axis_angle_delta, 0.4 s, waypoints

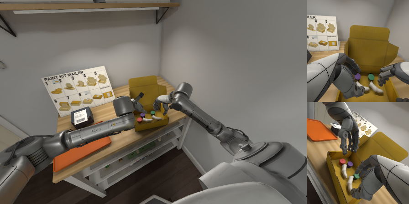R 552 -290 924, 0 6 -100, 91 41 3, 44, tips 14 21 134, 25 81 136, 7 81 135, -11 81 131. L 590 -185 953, -5 -59 -81, -98 -14 16, 43, tips 14 -21 134, 25 -80 136, 6 -81 135, -11 -81 131. Base. Camera 131 -37 1457, 66 -32 -68, -43 -90 0

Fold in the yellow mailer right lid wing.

right position: 3.3 -10.6 0.6; rotation: 0.45 -0.67 0.59 25.3; gripper: 4.4; thumb: 0.0 0.1 0.0; index: 0.0 0.0 0.0; middle: 0.0 0.1 0.0
left position: -4.5 -3.5 -2.6; rotation: 0.77 0.02 -0.64 35.3; gripper: 4.4; thumb: 0.0 0.0 0.0; index: 0.0 -0.1 0.0; middle: 0.0 0.0 0.0; ring: -0.1 0.1 0.0
base: 0.0 0.0 0.0
